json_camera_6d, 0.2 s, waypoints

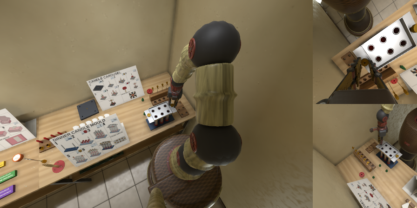R 122 -2 957, 0 49 87, -99 -11 6, 24. Base. Camera 1846, 0 -50 -87
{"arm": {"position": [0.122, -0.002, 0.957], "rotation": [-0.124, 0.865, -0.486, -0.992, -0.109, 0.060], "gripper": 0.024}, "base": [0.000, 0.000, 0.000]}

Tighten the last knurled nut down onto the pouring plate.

{"arm": {"position": [0.122, -0.001, 0.957], "rotation": [-0.128, 0.864, -0.486, -0.992, -0.112, 0.062], "gripper": 0.015}, "base": [0.000, 0.000, 0.000]}
